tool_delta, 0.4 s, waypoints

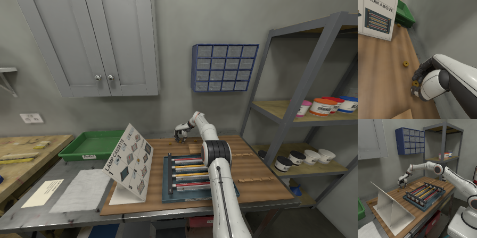R 16 646 824, -2 100 1, -81 -2 59, 17, tips 22 48 176, 34 86 178, 9 87 178, -14 57 90, -30 56 81. Base. Head -5 28. Camera 680, 0 47 89, 100 0 0

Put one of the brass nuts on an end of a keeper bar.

R501487477500500501486t501510497i499495498m500495498r500501493l500502494 B500500501
